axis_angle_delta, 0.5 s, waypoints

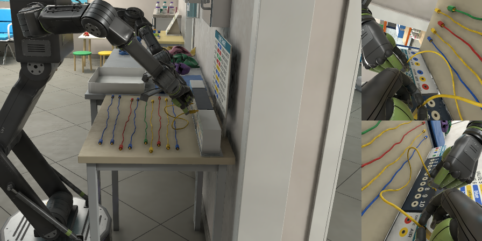R 595 -223 97, 57 1 -82, 2 100 3, 0, tips 17 36 107, 19 54 108, 7 44 68, -10 41 60, -22 40 54. L 587 -102 90, 56 -4 -83, 1 100 -4, 0, tips 17 -36 106, 19 -55 108, 6 -44 68, -10 -41 60, -22 -40 55. Base. Camera 469 -1667 597, 6 94 -34, 100 -5 3

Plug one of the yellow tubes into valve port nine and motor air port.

right position: -0.8 0.8 -4.7; rotation: 0.09 1.00 0.05 7.1; thumb: 0.0 0.3 -0.2; index: 0.0 -0.3 -0.1; middle: 0.0 0.0 0.0; ring: 0.0 0.1 -0.1; little: 0.1 0.0 0.0
left position: 0.2 -0.5 -4.2; rotation: 0.03 0.92 -0.40 3.4; thumb: 0.0 -0.3 -0.2; index: 0.0 0.3 -0.2; middle: 0.0 0.0 0.0; ring: 0.0 0.0 0.0; little: 0.1 0.0 0.0
base: 0.0 0.0 0.0
